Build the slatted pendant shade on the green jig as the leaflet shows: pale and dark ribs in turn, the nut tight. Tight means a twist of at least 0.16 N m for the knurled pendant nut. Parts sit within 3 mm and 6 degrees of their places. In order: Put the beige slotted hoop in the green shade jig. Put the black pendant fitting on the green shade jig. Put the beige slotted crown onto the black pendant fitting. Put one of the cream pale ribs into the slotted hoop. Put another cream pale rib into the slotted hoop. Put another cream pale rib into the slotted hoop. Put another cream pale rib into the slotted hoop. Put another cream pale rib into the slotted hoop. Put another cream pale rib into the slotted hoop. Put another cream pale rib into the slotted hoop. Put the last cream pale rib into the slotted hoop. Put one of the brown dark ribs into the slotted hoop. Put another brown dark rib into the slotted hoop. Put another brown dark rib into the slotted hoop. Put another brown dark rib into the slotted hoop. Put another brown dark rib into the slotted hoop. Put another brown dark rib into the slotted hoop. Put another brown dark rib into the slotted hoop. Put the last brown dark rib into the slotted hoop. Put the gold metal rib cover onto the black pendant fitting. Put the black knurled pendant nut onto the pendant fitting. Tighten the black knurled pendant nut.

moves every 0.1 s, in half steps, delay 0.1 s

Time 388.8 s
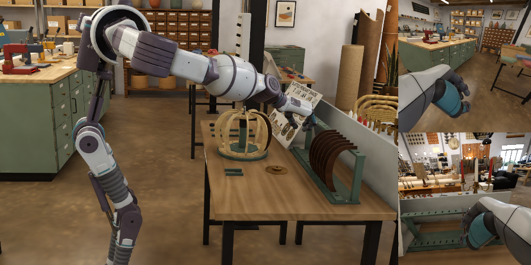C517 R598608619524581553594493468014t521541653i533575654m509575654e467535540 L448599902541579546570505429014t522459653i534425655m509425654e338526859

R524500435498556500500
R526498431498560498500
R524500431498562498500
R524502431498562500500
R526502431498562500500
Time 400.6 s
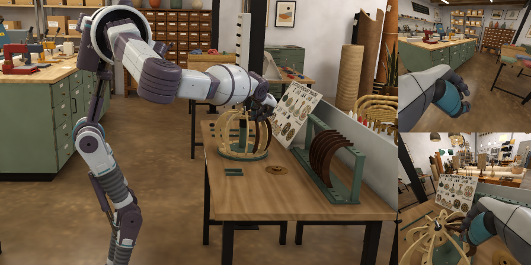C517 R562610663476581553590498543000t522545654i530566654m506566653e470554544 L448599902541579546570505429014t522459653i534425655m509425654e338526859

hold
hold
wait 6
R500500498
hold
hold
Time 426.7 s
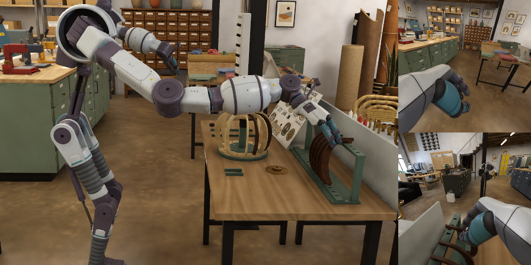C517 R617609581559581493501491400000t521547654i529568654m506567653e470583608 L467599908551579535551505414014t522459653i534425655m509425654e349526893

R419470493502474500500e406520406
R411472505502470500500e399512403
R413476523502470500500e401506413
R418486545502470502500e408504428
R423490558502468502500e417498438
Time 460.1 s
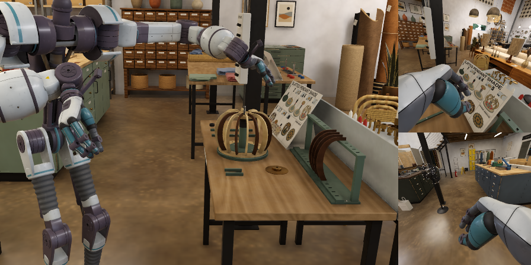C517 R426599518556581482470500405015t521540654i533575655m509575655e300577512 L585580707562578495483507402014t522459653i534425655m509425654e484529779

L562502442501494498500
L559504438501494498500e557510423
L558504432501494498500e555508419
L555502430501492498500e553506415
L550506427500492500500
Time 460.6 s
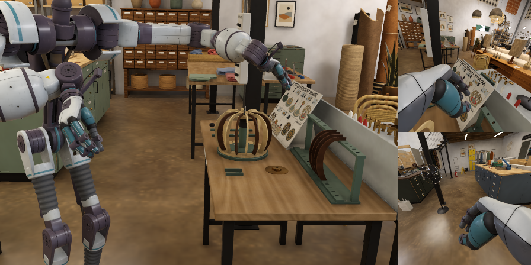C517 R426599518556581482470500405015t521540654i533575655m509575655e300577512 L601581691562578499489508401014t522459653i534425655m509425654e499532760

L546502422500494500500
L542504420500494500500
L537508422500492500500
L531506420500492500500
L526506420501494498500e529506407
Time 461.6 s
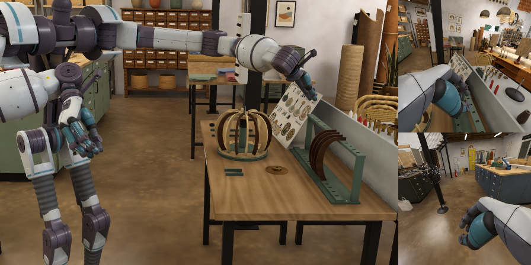C517 R426599518556581482470500405015t521540654i533575655m509575655e300577512 L617584649560580508502508400014t522459653i534425655m509425654e517538706

L502508433
L499506436500496500500
L496506441500496500500
L493506446499496502500
L493506454501496503500
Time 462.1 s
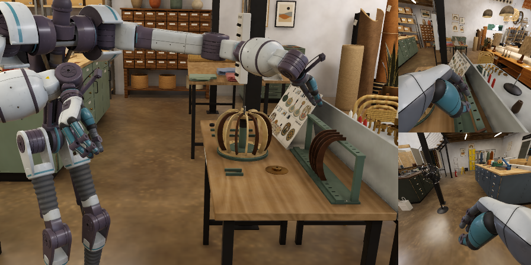C517 R426599518556581482470500405015t521540654i533575655m509575655e300577512 L617586634558581510506508400014t522459653i534425655m509425654e517540691

L493506458502496501500
L493504463500496500500
L494504468
L494502475500498500500e496494472
L495502481
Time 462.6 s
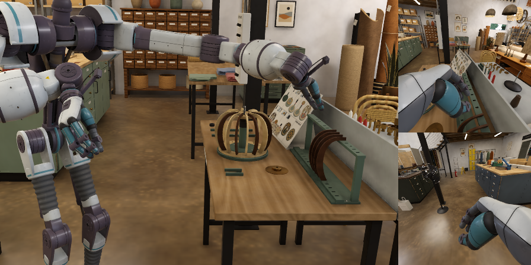C517 R426599518556581483470500405015t521540654i533575655m509575655e300577512 L615588624557581512509508401014t522459653i534425655m509425654e516541678

L496500488
L497502493
hold
hold
L500502500
L500510500
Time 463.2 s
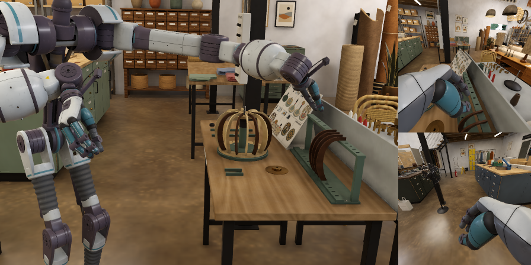C517 R426599518556581483470500405015t521540654i533575655m509575655e300577512 L614588621557581512509508401014t522459653i534425655m509425654e516541675

L500522500
L501544498
L501562498
L500570500501500503500
L502566501
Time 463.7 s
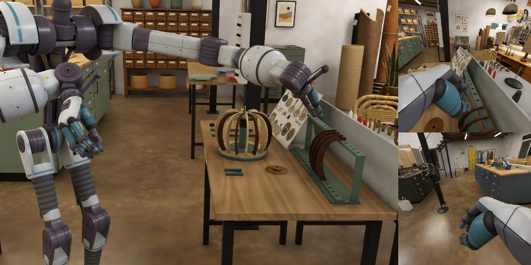C517 R426599518556581483470500405015t521540654i533575655m509575655e300577512 L614598621557581512509509401014t522459653i534425655m509425654e514547673

L500548500
L498532499e497510493
L500514500
hold
hold
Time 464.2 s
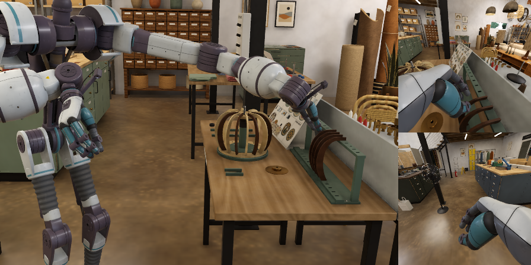C517 R426599518556581483470500405015t521540654i533575655m509575655e300577512 L615608621556582512509509401014t522459653i534425655m509425654e514550671

hold
hold
L502504501500498500500
L506510501
L510520504
L513524506501500498500
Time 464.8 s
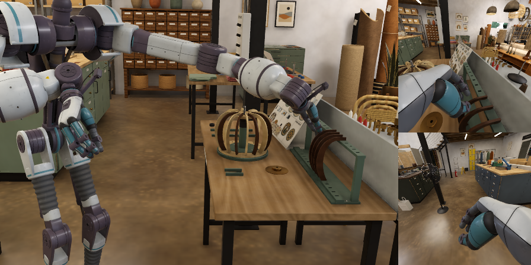C517 R426599518556581483470500405015t521540654i533575655m509575655e300577512 L615609622556582513510509401014t522459653i534425655m509425654e513551670

L514524508
L512520507
L507512507
L504506505
L502502504
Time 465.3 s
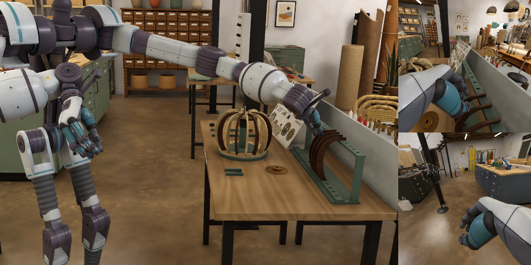C517 R426599518556581483470500405015t521540654i533575655m509575655e300577512 L618614623556581513510509401014t522459653i534425655m509425654e512553667

hold
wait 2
Lt500495501i498503500m498505500
hold
Lt500494500i498504500m499505499
Lt501494499i498505499m499506498
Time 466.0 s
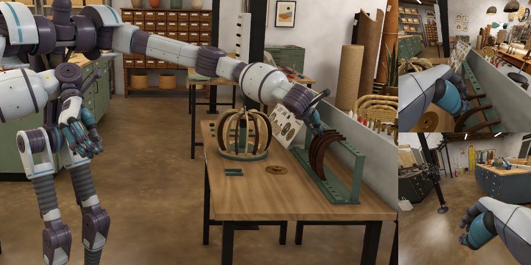C517 R426599518556581483470500405015t521540654i533575655m509575655e300577512 L618615624557581513510509401008t522456654i532427655m507429654e512554667

Lt501494498i498506498m499506497
Lt501492498m499507497
Lt500490497i499505498m500507496
Lt501488497i499505499
Lt501487496m501507496
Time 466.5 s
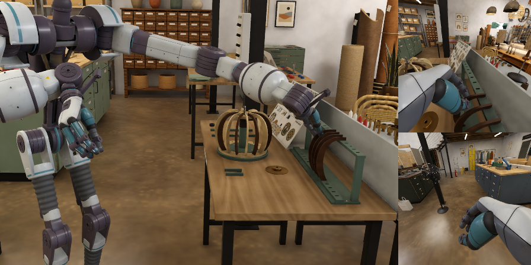C517 R426599518556581483470500405015t521540654i533575655m509575655e300577512 L619615624557581513510509401001t522454654i530432654m505432653e512554667

Lt501486496i500505499
Li501507498
hold
hold
L502498501
L500494500
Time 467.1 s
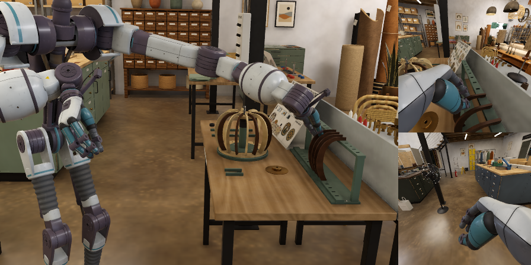C517 R426599518556581483470500405015t521540654i533575655m509575655e300577512 L618615624557581513510509401000t522454654i531433654m506432653e512554668

L500488500
L500484500
L499482502
L499482502
L500486500
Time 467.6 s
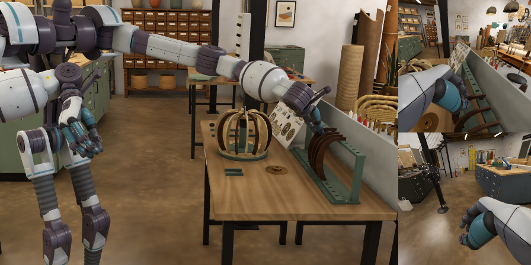C517 R426599518556581483470500405015t521540654i533575655m509575655e300577512 L619611624557581513510509401000t522454654i531433654m506433652e513552669

L501492498t499493497m500502500
Lt499492497m500503500
Lt499491497m500504500
Lt500486495i499504498m501505498
Lt500484495i499503499m501505498
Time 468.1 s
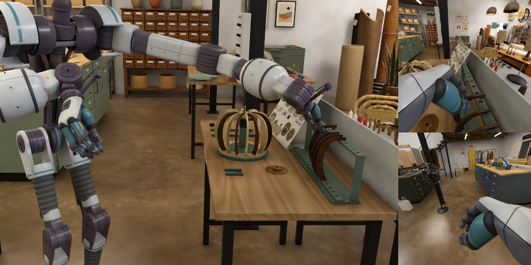C517 R426599518556581483470500405015t521540654i533575655m509575655e300577512 L619610624557581513510509401001t521455654i531434654m506433654e513551669

L498498499m501506497
L497486501500508500500
L496470502500518500500e516478562
L492444509500534500500e523462604
L486422510497546501500e520454632
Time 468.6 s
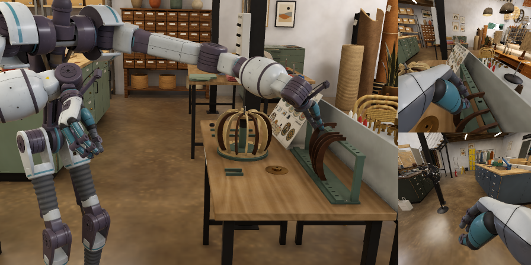C517 R426599518556581483470500405015t521540654i533575655m509575655e300577512 L618605623558581508501510400000t522453653i530432655m507434653e516547680

L484404514497556501500e511448646
L484400511497560501500e503448643
L484400511497562501500e495452638
L484402511498562503500e485458632
L488408519496564502500e477464629
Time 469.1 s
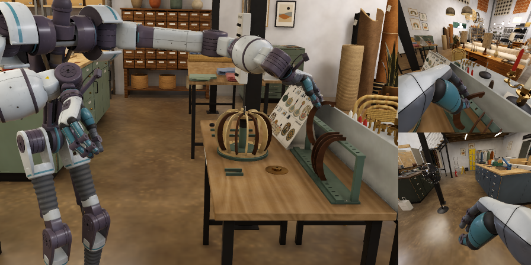C517 R426599518556581483470500405015t521540654i533575655m509575655e300577512 L614583625555581481457509410000t522453653i530432655m507434653e517537709

L491426530497564501500e470472629
L492452547497564501500
L493468557496564502500
L495490572496562502500
L498510583496562502500
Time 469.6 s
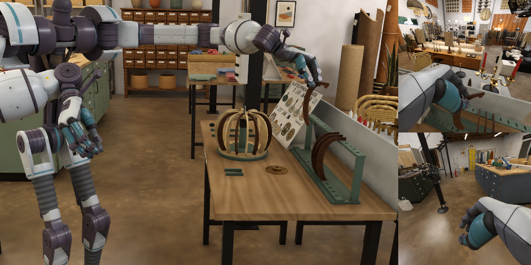C517 R426599518556581483470500405015t521540654i533575655m509575655e300577512 L611567632535582455415507448000t522453653i530432655m507434653e509531741

L500524587496558502500
L501530585494554501500
L502534581496548502500
L503530575497542501500
L503528568497538501500
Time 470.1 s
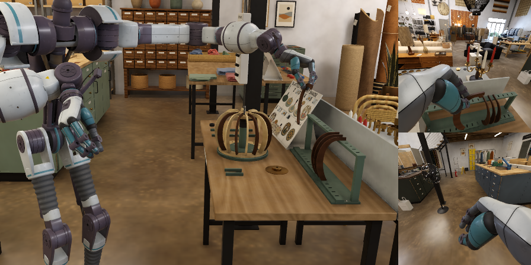C517 R426599518556581483470500405015t521540654i533575655m509575655e300577512 L609573653507582443400505495000t522453653i530432655m507434653e497531764

L504528566497538501500
L504528566497538501500
L504528566497538501500
L504530566499538502500
L504534573501544503500
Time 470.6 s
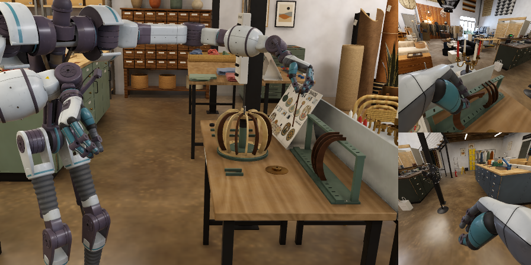C517 R426599518556581483470500405015t521540654i533575655m509575655e300577512 L608581670487581443404505529000t522453653i530431655m507434653e493532768

L503538582499552502500
L500542587499556502500
L493544587499558502500
L477542580501558503500
L457542570501558503500
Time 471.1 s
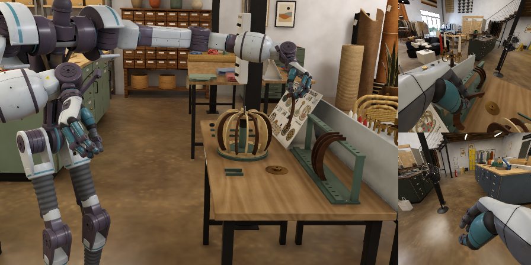C517 R426599518556581483470500405015t521540654i533575655m509575655e300577512 L607591692463581455427505568000t522453653i530431655m507434653e501537757

L441538550502550504500
L432536522502532504500
L429530496502518501500
L429528482
L430528473
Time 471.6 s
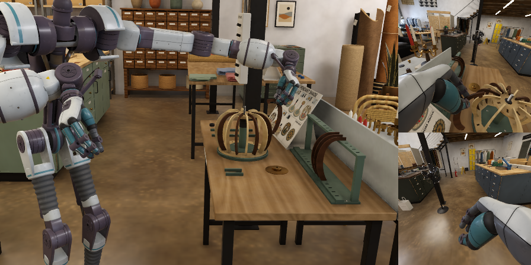C517 R426599518556581483470500405015t521540654i533575655m509575655e300577512 L592601702449581471455504589000t522453653i530431655m507434653e502541754

L432528470501500503500
L444524473
L460516480
L476510490
hold
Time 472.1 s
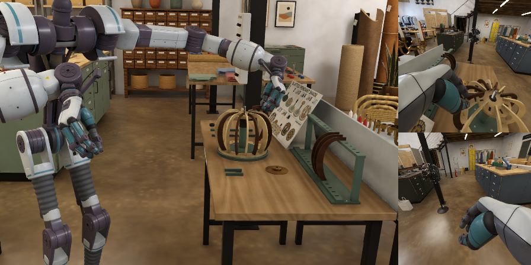C517 R426599518556581483470500405015t521540654i533575655m509575655e300577512 L576607695448581473457503590000t522453653i530431655m507434653e493537769

hold
hold
hold
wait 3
L500500500498500499500
hold
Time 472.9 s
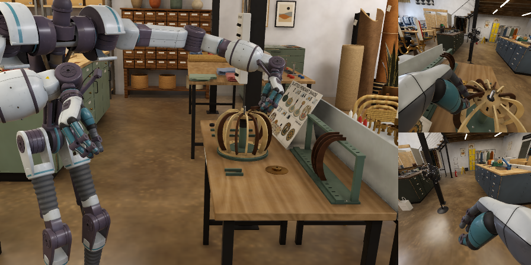C517 R426599518556581483470500405015t521540654i533575655m509575655e300577512 L575608695448581472456503590000t522453653i530431655m507434653e493537769

L500502500497502498500
L500504500494504499500
L500504500494504499500
L502504501495504497500
L502502501495504497500
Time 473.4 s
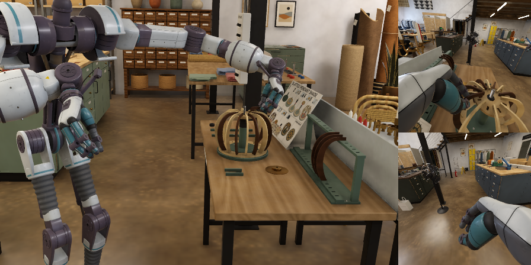C517 R426599518556581483470500405015t521540654i533575655m509575655e300577512 L575608695449581470458507591000t522453653i530431655m507434653e493538768

L500504500494504499500
L500504500494504499500
L500504500494504499500
hold
L500502500497502498500
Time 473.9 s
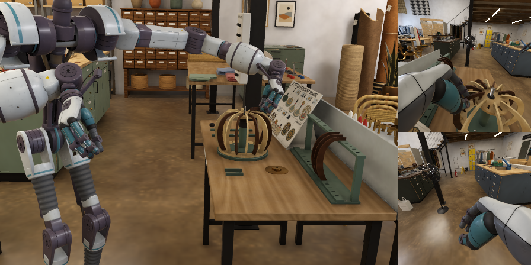C517 R426599518556581483470500405015t521540654i533575655m509575655e300577512 L575609695450580467462513592000t522453653i530431655m507434653e494539767

L500502500
L500504500
hold
hold
hold
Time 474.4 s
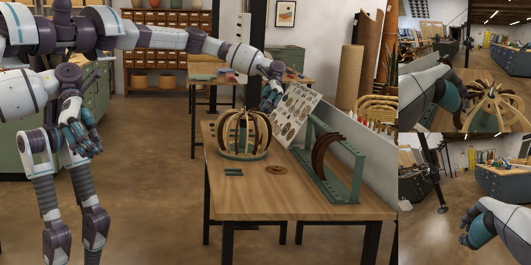C517 R426599518556581483470500405015t521540654i533575655m509575655e300577512 L575610695450580467463515592000t522453653i530431655m507434653e494539767

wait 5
L499500502
hold
hold
hold
L502502501
L502504501
L500504500
L498504499
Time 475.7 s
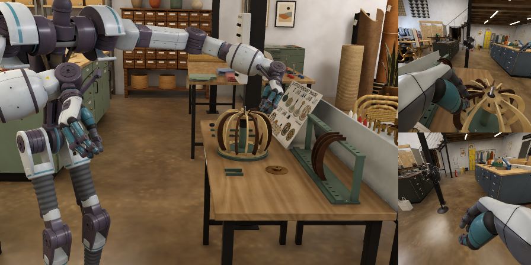C517 R426599518556581483470500405015t521540654i533575655m509575655e300577512 L575610695450580467463515592000t522453653i530431655m507434653e494540767

hold
L500504500
hold
hold
hold
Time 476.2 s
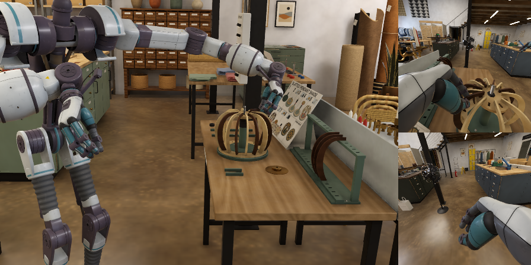C517 R426599518556581483470500405015t521540654i533575655m509575655e300577512 L575611695450580467463515592000t522453653i530431655m507434653e494540766

hold
L500500500
L500498500
L500496500
L500494500
L500494500
L500496500
hold
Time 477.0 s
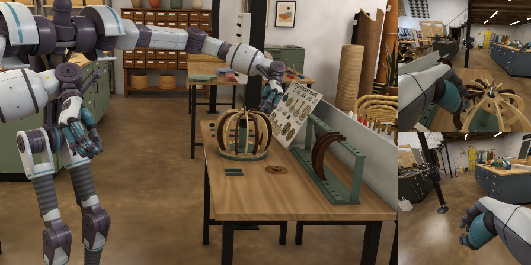C517 R426599518556581483470500405015t521540654i533575655m509575655e300577512 L575610695450580467463515592000t522453653i530431655m507434653e494539767

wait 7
L502500501
hold
hold
L500500500
L500502500e505496496
L500504500
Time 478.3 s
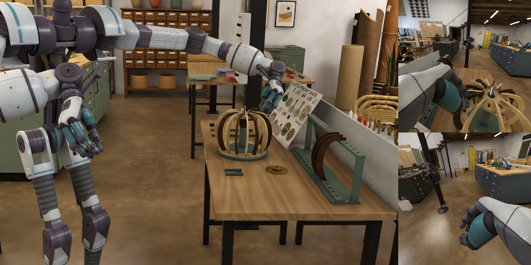C517 R426599518556581483470500405015t521540654i533575655m509575655e300577512 L576610695450580467463515592000t522453653i530431655m507434653e494539767

hold
L500506500
hold
L500502500
L498502499
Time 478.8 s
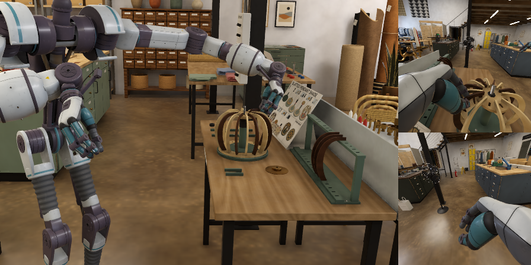C517 R426599518556581483470500405015t521540654i533575655m509575655e300577512 L576611695450580467463515592000t522453653i530431655m507434653e494539766

hold
L500502500
hold
hold
hold
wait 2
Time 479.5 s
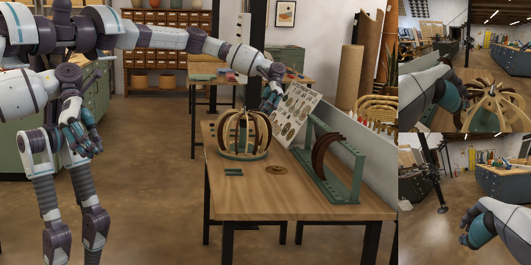C517 R426599518556581483470500405015t521540654i533575655m509575655e300577512 L576611695450580467463515592000t522453653i530431655m507434653e494539766

L500502500
hold
hold
hold
L500504500
L500506500
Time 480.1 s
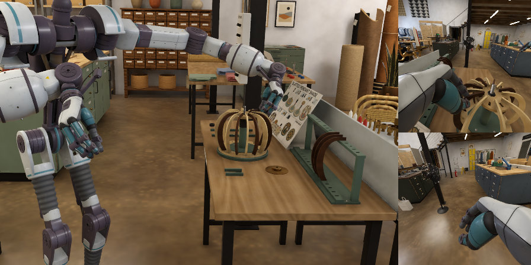C517 R426599518556581483470500405015t521540654i533575655m509575655e300577512 L575612695450580467463515592000t522453653i530431655m507434653e495539766

L500508500
L500506500
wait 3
Lt499498499i500503499m500500499
Lt501500500i500501500m500501500
Lt500501500i500499500m500499500
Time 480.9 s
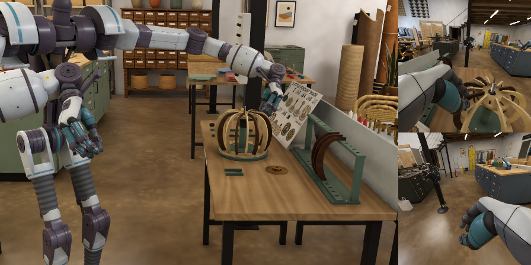C517 R426599518556581483470500405015t521540654i533575655m509575655e300577512 L575613695450580467463515592001t522454653i530431655m507433653e495540766

L499498502
Lt499500500i500499500m500499500
Lt500501500i500498500m500499500
Lt500505499i499494499m500495500
Lt500505499i501495499m501494500
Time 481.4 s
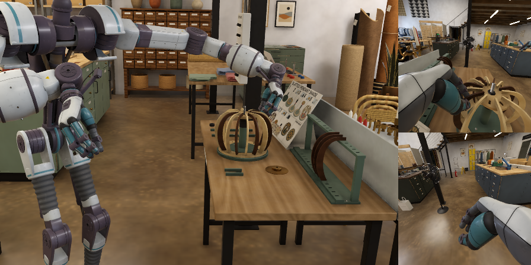C517 R426599518556581483470500405015t521540654i533575655m509575655e300577512 L575613695450580467463515592007t522456653i530428655m507431654e495540766

Lt499503500i503497500
L502498501m502497501
L509490505i502500500
L514476508i501500500
L519458512
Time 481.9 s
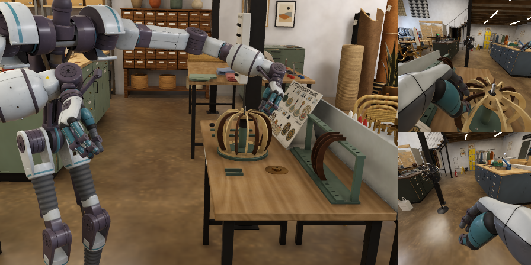C517 R426599518556581483470500405015t521540654i533575655m509575655e300577512 L576611696450580467463515592014t521460653i533425655m509425654e495540766

L517448511
L510446506
L503456502
L499476502
hold
